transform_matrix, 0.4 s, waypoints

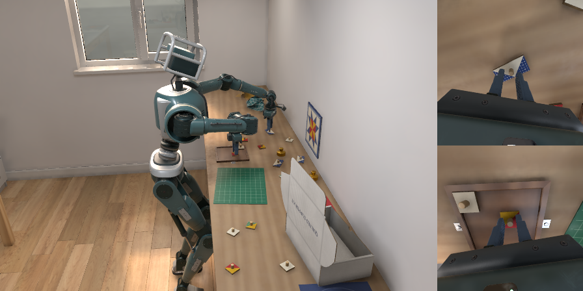R 314 126 29, 0 0 -100, 19 -98 0, 24. L 565 425 40, -1 0 -100, -49 -87 0, 25. Base. Camera 126 -1837 1026, 4 90 -44, 100 -6 -3
right matrix: 0.981 0.192 -0.001 0.314 0.192 -0.981 0.000 0.126 -0.001 0.000 -1.000 0.029; gripper: 0.024
left matrix: 0.871 -0.492 -0.006 0.565 -0.492 -0.871 0.004 0.425 -0.007 -0.001 -1.000 0.040; gripper: 0.025
base: 0.000 0.000 0.000

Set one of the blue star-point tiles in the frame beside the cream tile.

right matrix: 0.980 0.197 -0.001 0.313 0.197 -0.980 0.001 0.117 -0.001 -0.001 -1.000 0.060
left matrix: 0.870 -0.493 -0.004 0.565 -0.493 -0.870 -0.003 0.424 -0.002 0.004 -1.000 0.024; gripper: 0.001
